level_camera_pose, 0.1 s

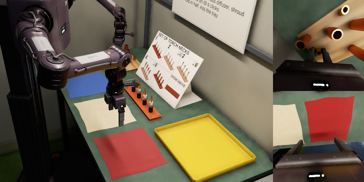R -61 809 1054, 0 100 0, 41 0 -91, 110. L -85 946 1936, 0 100 0, -19 0 -98, 27. Base. Camera 970, 2 54 84, 100 -3 0
R485702513500600500541500409110 L479737734500600500481500402027 B500500500

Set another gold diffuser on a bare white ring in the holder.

L479736734
